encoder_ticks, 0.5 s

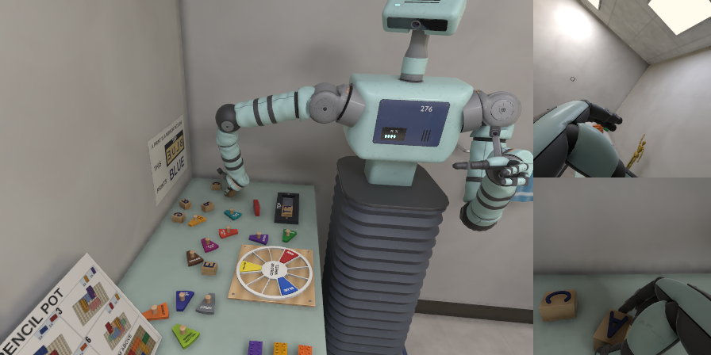R joints -4 82 -105 89 73 -39 -95, -245 -591 26, -30 -56 -77, -88 48 -1, 28, tips 13 11 105, 12 68 106, 5 37 62. L joints 22 0 -13 129 35 -55 88, 456 8 480, 31 -95 4, -92 -31 -24, 81, tips 13 10 103, 18 -89 104, 3 -89 105. Torso joints 332. Base. Camera 1023 -324 710, -90 -8 -43, -10 99 3
2007,2981,849,3058,2879,1602,962,28,13,11,105,12,68,106,5,37,62,2296,2046,1897,3520,2451,1423,3048,81,13,10,103,18,-89,104,3,-89,105,332,0,0,2048

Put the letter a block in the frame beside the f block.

2006,2991,849,3071,2872,1602,967,9,14,29,102,14,48,103,5,37,59,2296,2046,1897,3520,2451,1423,3048,81,13,10,103,18,-89,104,3,-89,105,332,0,0,2048
